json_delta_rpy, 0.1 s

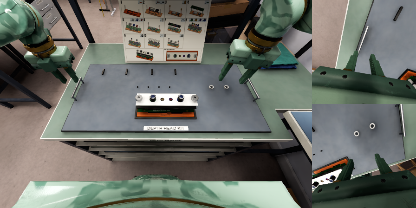R 469 -265 144, -1 2 -100, -19 -98 -2, 60. L 499 334 108, -1 1 -100, 13 -99 -1, 34. Base. Head 0 58. Camera 172 0 452, 53 0 -85, 0 -100 0

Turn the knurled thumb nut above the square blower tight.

{"right": {"position": {"x": 6.1, "y": -14.8, "z": -1.0}, "rotation": {"roll": -0.3, "pitch": -0.3, "yaw": 5.1}}}
